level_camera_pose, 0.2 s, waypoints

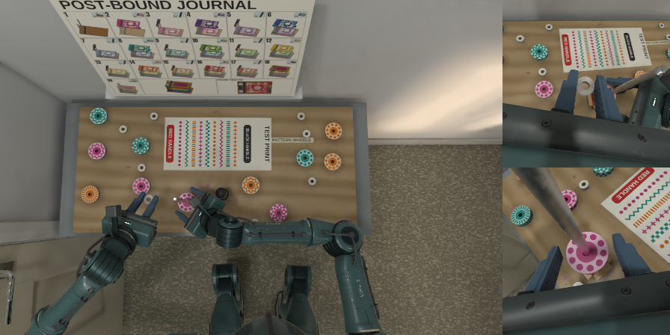R -175 1060 39, -61 69 38, 53 0 85, 67. L -248 920 42, 21 70 69, 95 0 -30, 23. Base. Camera 1185, 1 99 13, 100 -1 0
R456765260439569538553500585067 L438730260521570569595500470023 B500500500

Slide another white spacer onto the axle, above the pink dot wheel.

R458765259439569538553500585067 L447720254527569567593500463000
